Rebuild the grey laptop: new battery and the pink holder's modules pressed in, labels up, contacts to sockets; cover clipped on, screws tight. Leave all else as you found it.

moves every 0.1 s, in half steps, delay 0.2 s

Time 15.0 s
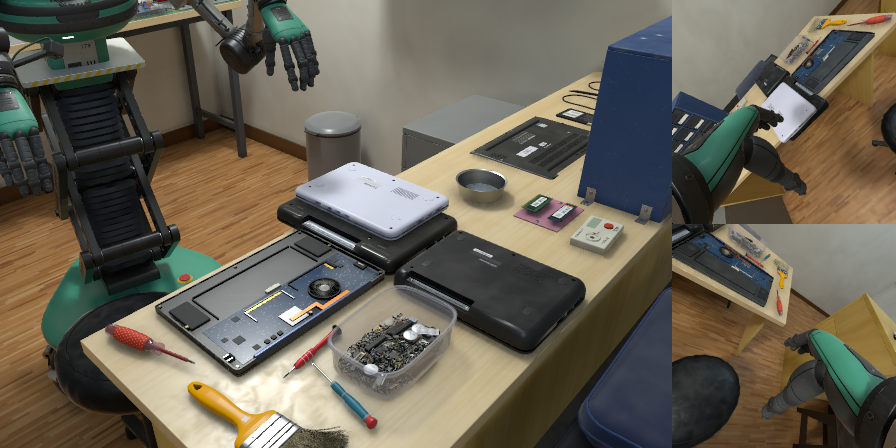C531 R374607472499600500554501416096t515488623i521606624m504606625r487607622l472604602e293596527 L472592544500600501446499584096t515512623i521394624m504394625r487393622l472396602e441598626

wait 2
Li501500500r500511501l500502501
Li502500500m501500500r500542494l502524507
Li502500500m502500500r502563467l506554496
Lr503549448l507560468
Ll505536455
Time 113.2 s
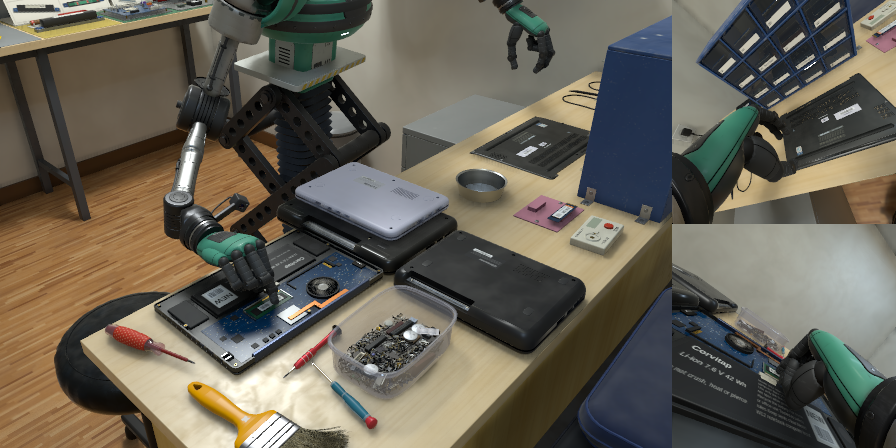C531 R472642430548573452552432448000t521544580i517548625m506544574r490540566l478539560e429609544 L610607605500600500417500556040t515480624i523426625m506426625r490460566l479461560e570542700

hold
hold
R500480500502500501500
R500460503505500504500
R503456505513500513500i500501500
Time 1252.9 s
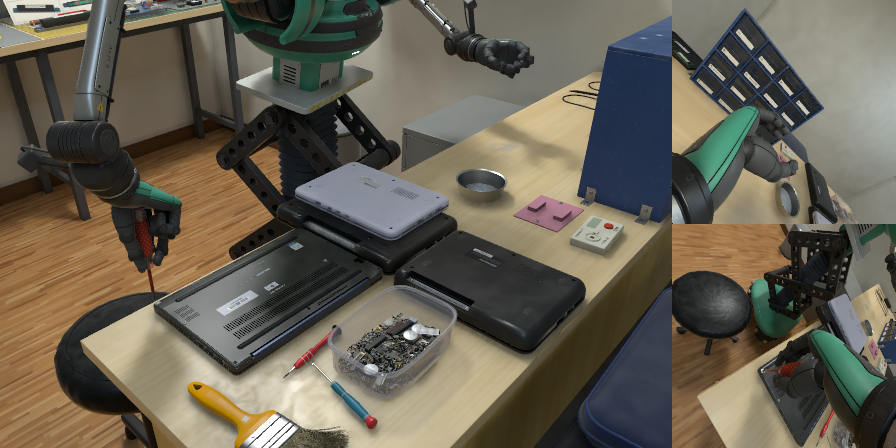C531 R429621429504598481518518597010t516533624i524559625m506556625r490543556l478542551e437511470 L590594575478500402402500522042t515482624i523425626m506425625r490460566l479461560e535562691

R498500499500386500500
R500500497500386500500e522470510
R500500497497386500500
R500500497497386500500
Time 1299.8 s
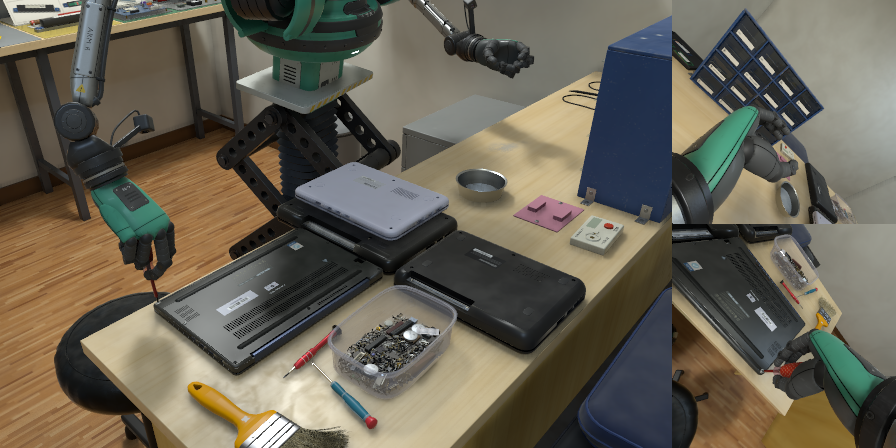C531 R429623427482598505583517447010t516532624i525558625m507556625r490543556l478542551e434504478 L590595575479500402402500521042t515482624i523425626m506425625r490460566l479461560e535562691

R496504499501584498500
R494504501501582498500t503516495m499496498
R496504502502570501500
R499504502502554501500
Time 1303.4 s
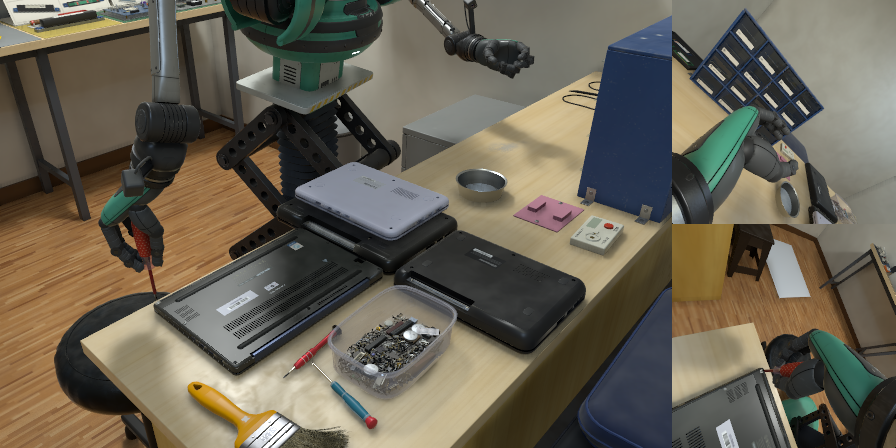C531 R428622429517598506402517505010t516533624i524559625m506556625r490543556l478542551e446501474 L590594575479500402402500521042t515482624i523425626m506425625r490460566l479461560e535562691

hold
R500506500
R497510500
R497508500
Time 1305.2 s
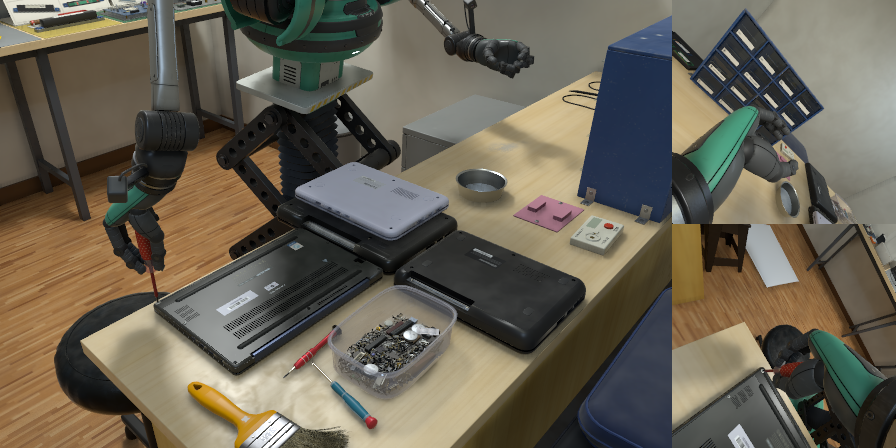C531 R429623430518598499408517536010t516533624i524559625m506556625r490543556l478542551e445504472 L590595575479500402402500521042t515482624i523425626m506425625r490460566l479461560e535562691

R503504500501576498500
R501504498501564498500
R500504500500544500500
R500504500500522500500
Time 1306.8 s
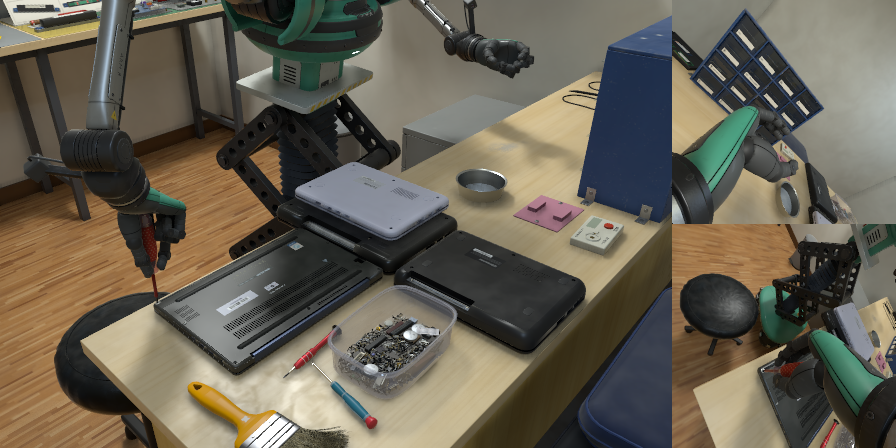C531 R430623429500598482524517596010t515533624i524558625m506556625r490543556l478542551e439513469 L590595575479500402402500521042t515482624i523425626m506425625r490460566l479461560e535562691

R500504497500554500500
R500504500500532500500
hold
hold
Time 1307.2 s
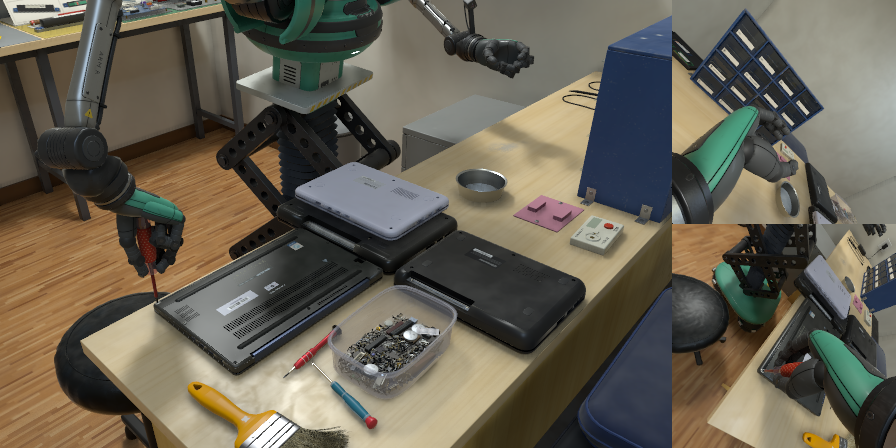C531 R430623428493598484564517575010t515533624i524558625m506556625r490543556l478542551e436513470 L590595575479500402402500521042t515482624i523425626m506425625r490460566l479461560e535562691

R500504500500504500500
R498504499500516500500
R498504499500530500500
R500506497500544500500
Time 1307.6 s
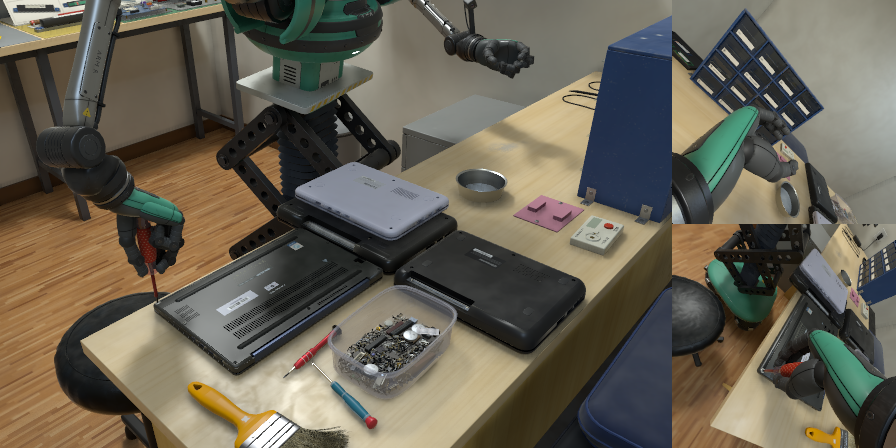C531 R430623428492598484567517572010t515533624i524558625m506556625r490543556l478542551e436513470 L590595575479500402402500521042t515482624i523425626m506425625r490460566l479461560e535562691

R498504496500558500500
R498504496501572498500
R497506497501580498500
R497504497500584500500
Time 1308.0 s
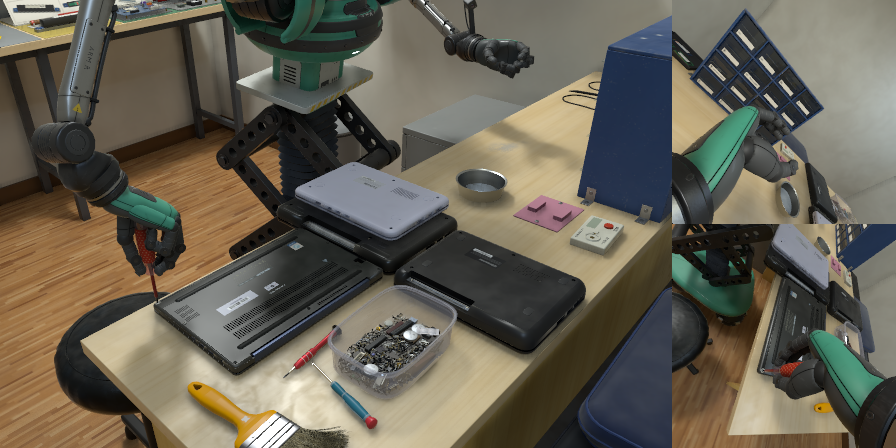C531 R430623428487598488588517544010t515533624i524558625m506556625r490543556l478542551e435511471 L590595575479500402402500521042t515482624i523425626m506425625r490460566l479461560e535562691

R497504497500582500500
R497504497500570500500
R498504499500556500500
R500504500500534500500
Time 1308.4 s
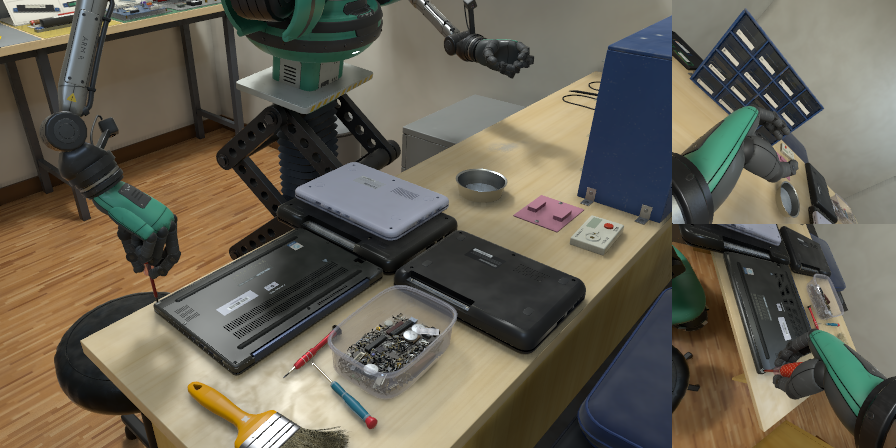C531 R429623427483598497598517488010t515533624i524558625m506556625r490543556l478542551e434508475 L590595575479500402402500521042t515482624i523425626m506425625r490460566l479461560e535562691

hold
hold
hold
R499504502500508500500
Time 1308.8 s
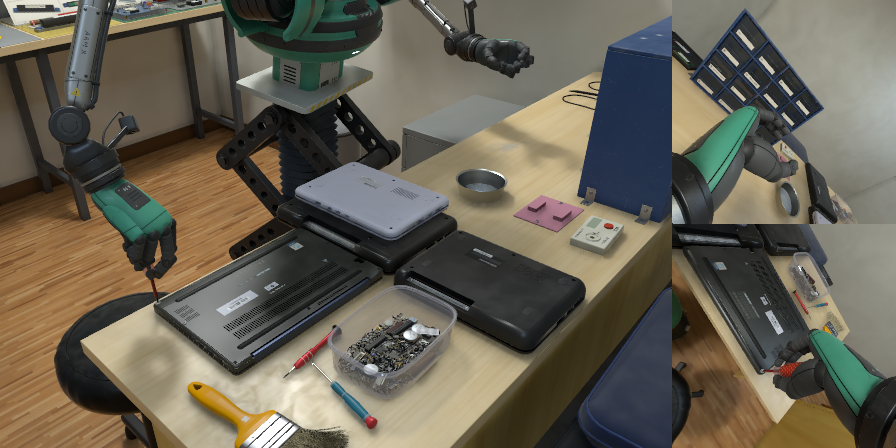C531 R429623427482598500594517469010t515533624i524558625m506556625r490543556l478542551e434505477 L590595575479500402402500521042t515482624i523425626m506425625r490460566l479461560e535562691

R497506500501522498500t503516495m500497499
R497504500501538498500
R496504502502550501500
R496504502502564501500
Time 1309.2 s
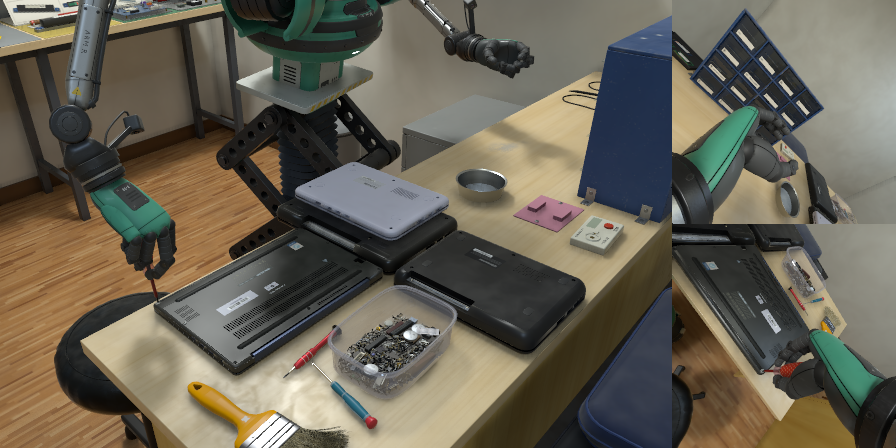C531 R429623427483599502590516459010t516533624i524558625m506556625r490543556l478542551e434505477 L590595575479500402402500521042t515482624i523425626m506425625r490460566l479461560e535562691

R497504500500576500500
R497504500500582500500
R496504502503584500500
R496504502503576500500
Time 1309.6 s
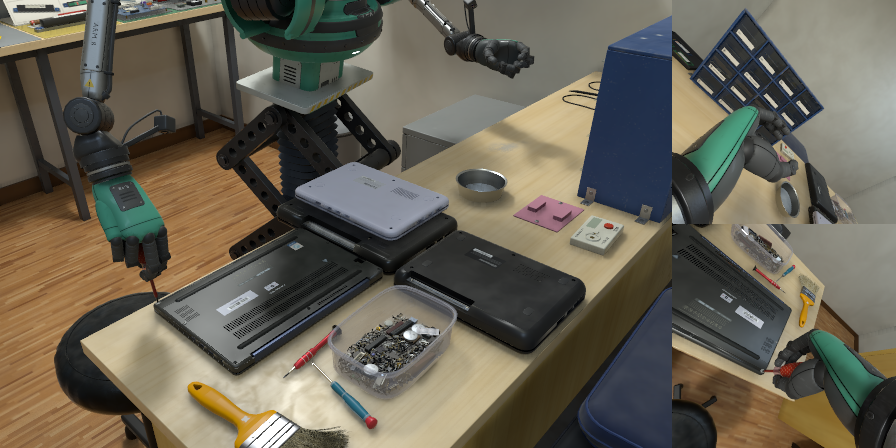C531 R428623427485598509561516422010t516533624i524558625m506556625r490543556l478542551e433502481 L590595575479500402402500521042t515482624i523425626m506425625r490460566l479461560e535562691

R499504502502564501500
R499504502502544501500
hold
hold
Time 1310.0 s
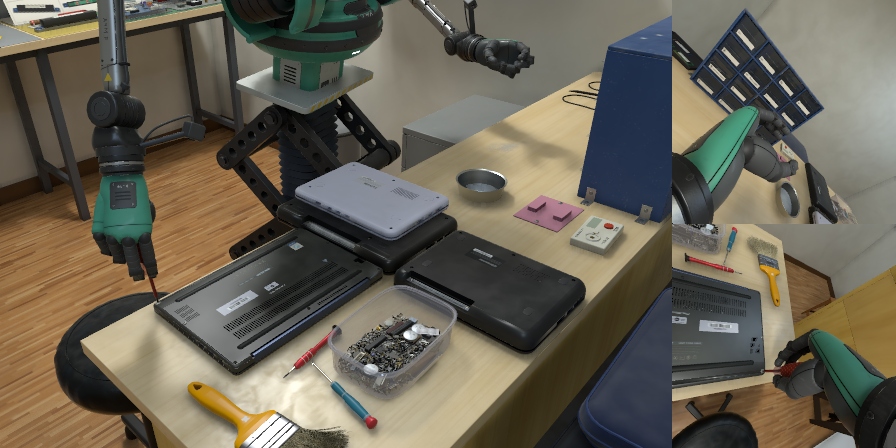C531 R428623428492598516515517403010t516533624i524558625m506556625r490543556l478542551e427500487 L590595575478500402402500522042t515482624i523425626m506425625r490460566l479461560e535562691

hold
R500494503500502500500
R500486500500494500500
R501486496498458499500e564476465
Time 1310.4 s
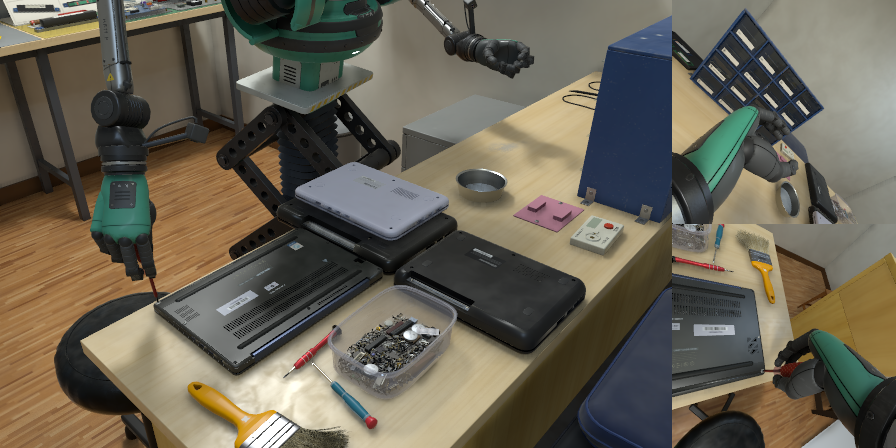C531 R428623428493598516511517402010t516533624i524558625m506556625r490543556l478542551e424501489 L590595575479500402402500521042t515482624i523425626m506425625r490460566l479461560e535562691

R503492497500420500500e555492457
R506500502502396501500e529510464
R503500503499388502500
R502502504498386499500
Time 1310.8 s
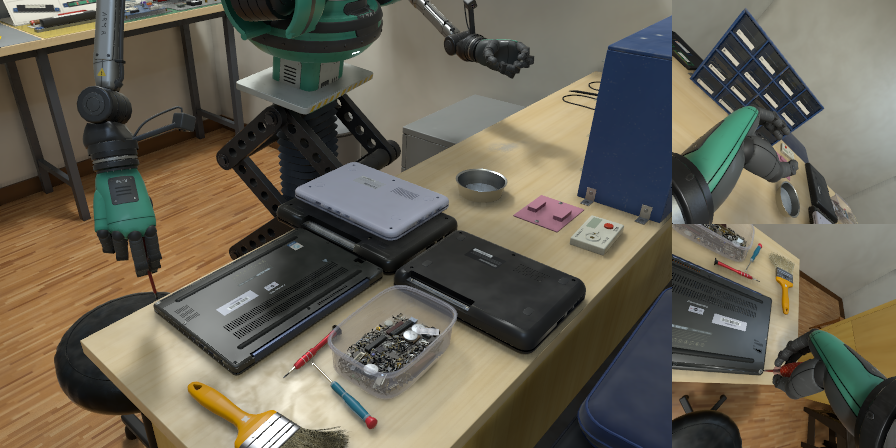C531 R428621427487598513547517413010t516533624i524559625m506556625r490543556l478542551e433498484 L590595575479500402402500521042t515482624i523425626m506425625r490460566l479461560e535562691

R502500504498386499500
R502500504499386502500
R502500504499384502500
R502500504500384500500
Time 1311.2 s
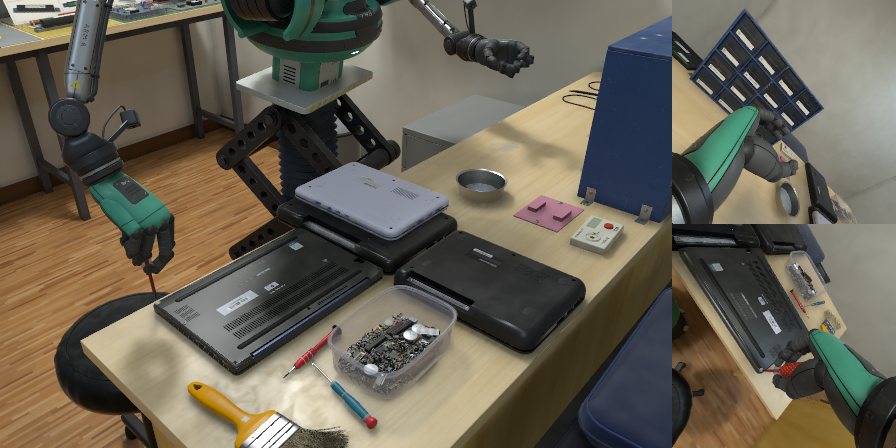C531 R428621428481598498595517476010t516533624i524559625m506556625r490543556l478542551e434503478 L590594575479500402402500521042t515482624i523425626m506425625r490460566l479461560e535562691

R499500504498386499500
R499500504498386499500
R497500503497386500500
R497500503497386500500e518508484
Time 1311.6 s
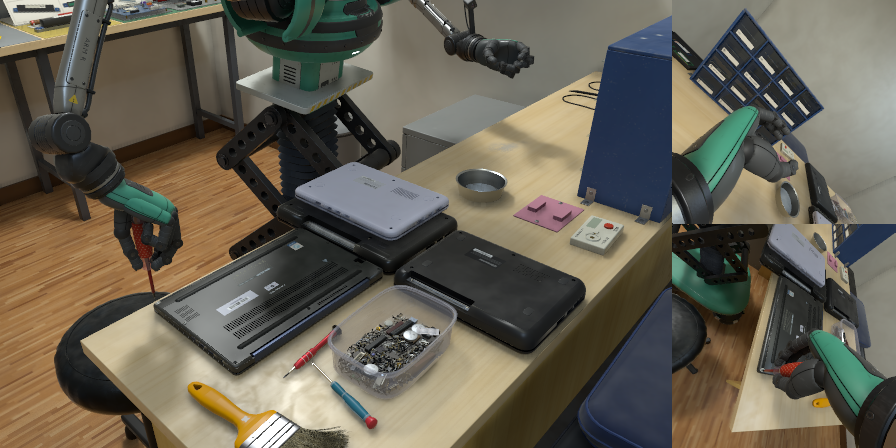C531 R429621428489598484582518555010t516533624i524559625m506556625r490543556l478542551e434509474 L590594575479500402402500521042t515482624i523425626m506425625r490460566l479461560e535562691

R499498502498384499500
R497498500500384500500
R496500499497386500500
R496500499498386499500
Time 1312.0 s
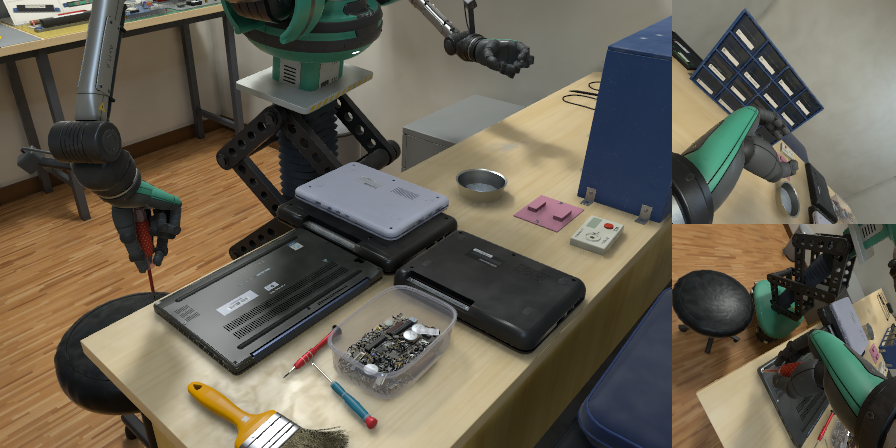C531 R429621429505598481514518597010t516533624i524559625m506556625r490543556l478542551e437511471 L590595575479500402402500521042t515482624i523425626m506425625r490460566l479461560e535562691

R497498500498386499500
R498500499498386499500
R498500496497386500500
R499500494497386500500
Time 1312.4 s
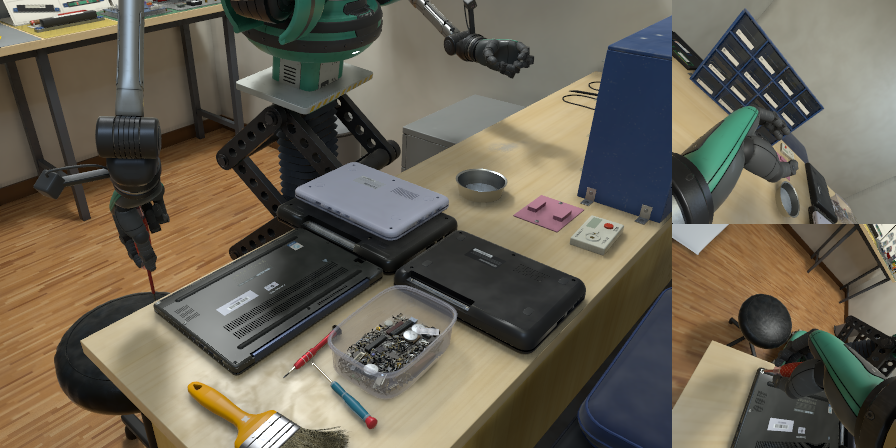C531 R428621429519598491437519575010t516533624i524559625m506556625r490543556l478542551e439508471 L590594575479500402402500521042t515482624i523425626m506425625r490460566l479461560e535562691

R501502496498390499500
R503502497500424500500
R503500500500468500500
hold
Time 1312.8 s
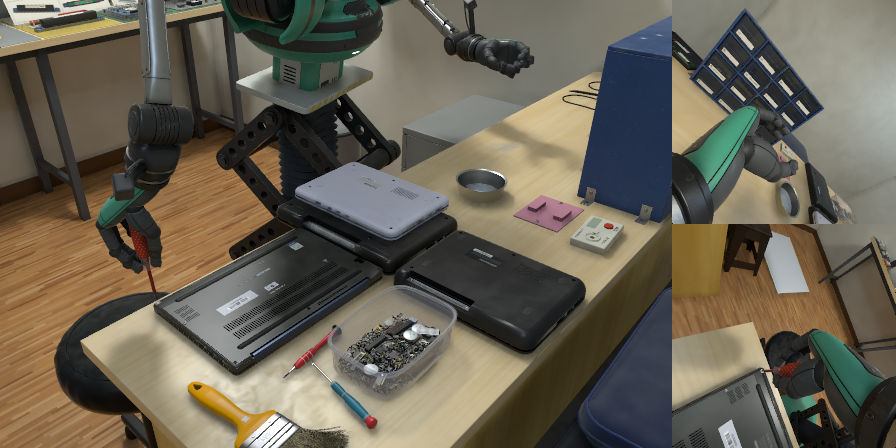C531 R428622429520598508402519508010t516533624i524559625m506556625r490543556l478542551e442502474 L590594575479500402402500521042t515482624i523425626m506425625r490460566l479461560e535562691

hold
R500504500
R499510502
hold
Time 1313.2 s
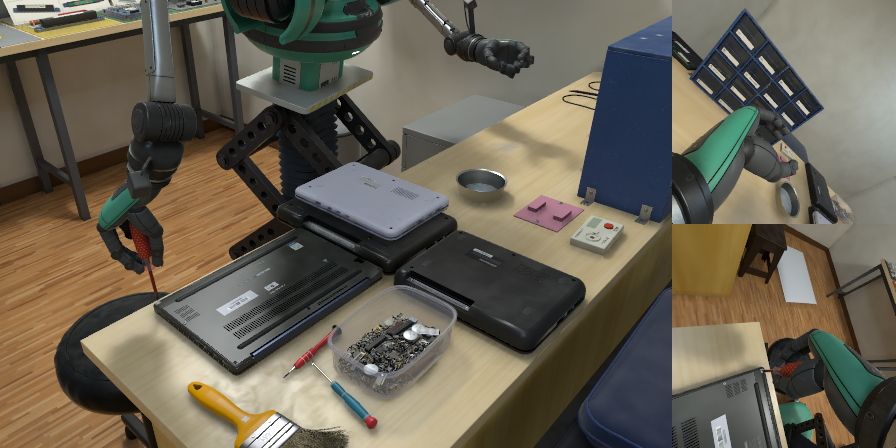C531 R428622429519598509402519501010t516533624i524559625m506556625r490543556l478542551e442501475 L590594575479500402402500521042t515482624i523425626m506425625r490460566l479461560e535562691

hold
R500500500
hold
R500500500500502500500
R502502501500514500500
R502504504500530500500
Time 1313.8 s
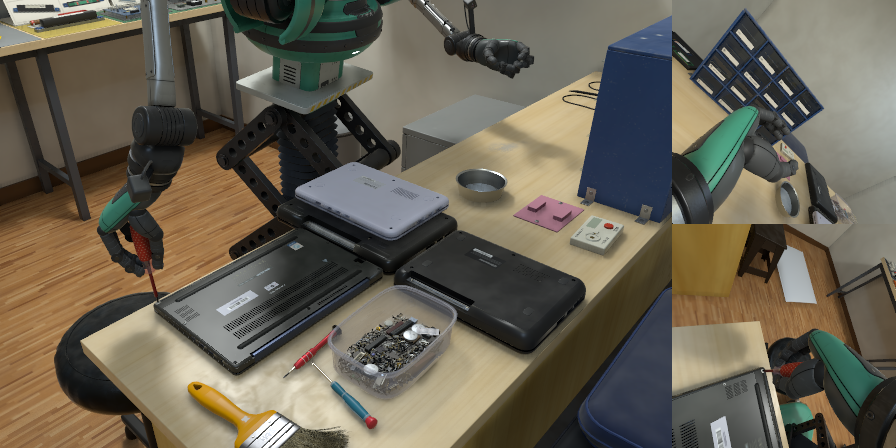C531 R428623429519598509402519501010t516533624i524559625m506556625r490543556l478542551e442502474 L590595575479500402402500521042t515482624i523425626m506425625r490460566l479461560e535562691

R502506504500544500500
R502506504500556500500
R502504504501570498500
R502504504501580498500
